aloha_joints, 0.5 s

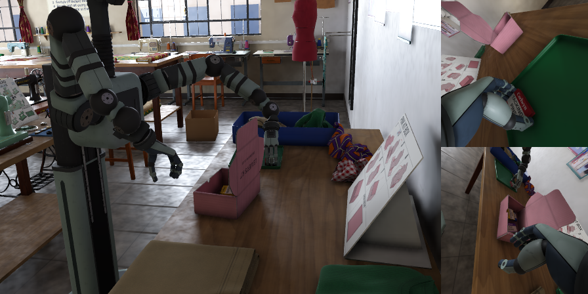R joints 163 19 -26 131 -30 -19 -75, 387 -249 144, 0 -1 -100, 58 82 -1, 40, tips 13 13 105, 18 65 105, 3 65 105, -11 66 102. L joints 113 46 26 76 6 -45 -107, 537 310 16, 1 0 -100, -29 96 0, 55, tips 13 -5 104, 18 -73 105, 3 -74 105, -11 -74 102. Torso joints 652. Base. Camera 965 -1262 577, -35 89 -29, 93 36 -4
[1.979, 0.797, 0.450, 1.326, 0.113, -0.784, -1.873, 0.69, 0.013, -0.005, 0.104, 0.018, -0.073, 0.105, 0.003, -0.074, 0.105, -0.011, -0.074, 0.102, 2.837, 0.324, -0.460, 2.289, -0.528, -0.327, -1.301, 0.49, 0.013, 0.013, 0.105, 0.018, 0.065, 0.105, 0.003, 0.065, 0.105, -0.011, 0.066, 0.102, 0.652, 0.000, 0.000, 0.000]

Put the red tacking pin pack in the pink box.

[2.241, 0.781, 0.437, 1.525, 0.223, -0.742, -1.745, 0.50, 0.013, -0.018, 0.104, 0.018, -0.066, 0.105, 0.003, -0.069, 0.105, -0.011, -0.073, 0.102, 2.837, 0.324, -0.460, 2.288, -0.528, -0.328, -1.300, 0.49, 0.013, 0.013, 0.105, 0.018, 0.065, 0.105, 0.003, 0.066, 0.105, -0.011, 0.067, 0.102, 0.652, 0.000, 0.000, 0.000]
